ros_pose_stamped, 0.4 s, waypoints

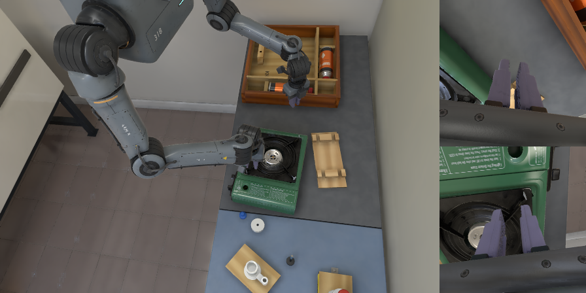R 323 -76 141, 0 1 -100, -97 -24 0, 24. L 383 254 146, 0 0 -100, 60 80 0, 12. Base. Camera 576 -583 1262, -31 41 -86, 90 41 -13
right_pose: {position: {x: 0.3225, y: -0.0756, z: 0.1409}, orientation: {x: -0.787, y: 0.617, z: 0.002, w: 0.002}}
right_gripper: {position: 0.0236}
left_pose: {position: {x: 0.3828, y: 0.2544, z: 0.1455}, orientation: {x: -0.317, y: -0.949, z: 0.001, w: 0.001}}
left_gripper: {position: 0.0125}
base: {forward: 0.0000, left: 0.0000, turn_left: 0.000}

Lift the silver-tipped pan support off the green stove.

right_pose: {position: {x: 0.3341, y: -0.0506, z: 0.1393}, orientation: {x: -0.631, y: 0.776, z: 0.000, w: 0.002}}
left_pose: {position: {x: 0.3808, y: 0.2728, z: 0.1470}, orientation: {x: -0.311, y: -0.950, z: 0.001, w: 0.001}}
base: {forward: 0.0001, left: -0.0001, turn_left: 0.000}
